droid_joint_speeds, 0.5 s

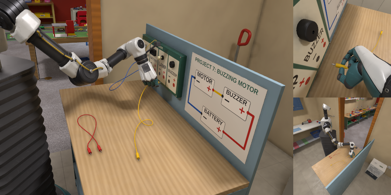R joints 27 29 73 -3 -99 137, 480 -560 965, 49 -13 -86, -71 -63 -31, 1, tips 17 35 106, 19 56 107, 7 45 63, -10 43 56, -22 42 51. Torso joints 445. Base. Camera -603 -917 1464, 84 31 -45, 37 -93 5

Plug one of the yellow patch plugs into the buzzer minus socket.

[0.12, -0.02, -0.19, -0.04, 0.04, -0.01, 1.00, 0.000, 0.000, 0.000, 0.000, 0.000, 0.000, 0.000, 0.000, 0.000, 0.000, 0.000, 0.000, 0.000, 0.000, 0.000, 0.000, 0.000, 0.000, 0.000]
